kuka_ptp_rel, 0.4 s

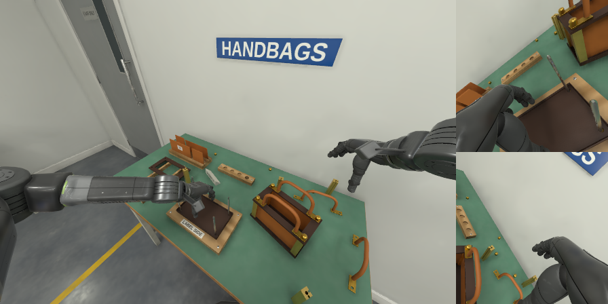R joints 122 80 -101 131 -111 71 -125, 422 -307 1104, 17 0 -98, 98 0 17, 96, tips 15 -12 123, 21 106 124, 4 106 125, -13 107 122, -28 104 102. L joints 89 48 -109 118 46 -45 59, 440 115 875, -2 -5 -100, -86 51 -1, 81, tips 15 2 124, 24 -91 125, 6 -95 125, -10 -40 66, -22 -39 60. Torso joints 305. Base. Camera 95 3 1409, 79 4 -61, 4 -100 0

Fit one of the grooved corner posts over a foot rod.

R: PTP_REL {A1 0.15, A2 -0.09, A3 0.12, A4 -0.08, A5 0.20, A6 0.15, A7 -0.06}
L: PTP_REL {A1 11.07, A2 2.01, A3 -0.12, A4 -3.78, A5 20.16, A6 1.18, A7 -17.14}
L: GRIP(44.4)
L: SET_thumb({thumb_x -0.3, thumb_y -16.8, thumb_z -0.1})
L: SET_index({index_x 0.0, index_y 16.0, index_z -0.4})
L: SET_middle({middle_x -0.1, middle_y 16.5, middle_z -0.8})
SET_torso({t1 -1.2})
